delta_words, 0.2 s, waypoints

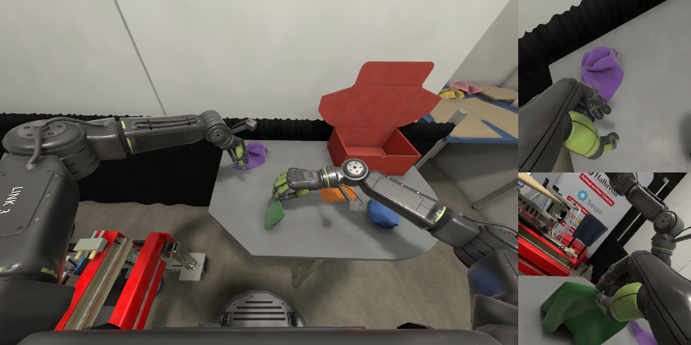R 67 463 309, -58 82 0, -82 -58 -2, 0, tips 16 43 122, 22 58 125, 4 57 125, -13 53 122, -27 55 109. L -57 467 465, 25 94 -23, -6 -22 -97, 29, tips 15 -25 124, 21 -69 125, 4 -69 125, -12 -70 122, -28 -71 109. Base. Head 0 48. Camera 1361, 0 74 67, 100 0 0

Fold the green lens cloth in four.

R right 16 down 10 tipleft 1t501515493i499488496m500495498r500500500l500501500 L right 0 open 1t500500500i500500500m500500500r500500500l500501500 B500500500
